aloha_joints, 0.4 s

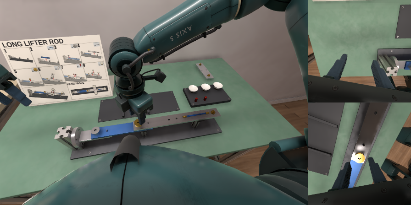R joints 119 11 -113 114 -68 65 149, 331 4 154, 0 0 -100, -84 -54 0, 40. L joints 130 70 -123 106 -77 90 19, 416 368 206, 0 0 -100, -24 -97 0, 57. Torso joints 422. Base. Head -10 50. Camera 105 -13 486, 63 -11 -77, -17 -99 0
[2.260, 1.214, -2.155, 1.855, -1.339, 1.575, 0.326, 0.52, 2.086, 0.193, -1.969, 1.988, -1.189, 1.135, 2.602, 0.36, 0.422, 0.000, 0.000, 0.000, -0.173, 0.873]

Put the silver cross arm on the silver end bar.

[2.261, 1.214, -2.155, 1.855, -1.340, 1.575, 0.326, 0.52, 2.100, 0.200, -1.948, 1.982, -1.164, 1.159, 2.582, 0.36, 0.422, 0.000, 0.000, 0.000, -0.174, 0.872]
